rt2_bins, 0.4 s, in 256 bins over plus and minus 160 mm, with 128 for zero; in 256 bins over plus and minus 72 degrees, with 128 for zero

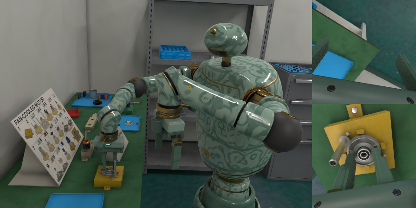R 581 -23 62, 0 0 -100, 94 -34 0, 29. L 480 287 269, 0 0 -100, 0 100 0, 110. Base. Camera 776 936 672, -35 -88 -33, -93 35 5

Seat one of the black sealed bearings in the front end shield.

0 128 128 128 128 128 128 231 128 128 128 128 128 128 0 128 128 128
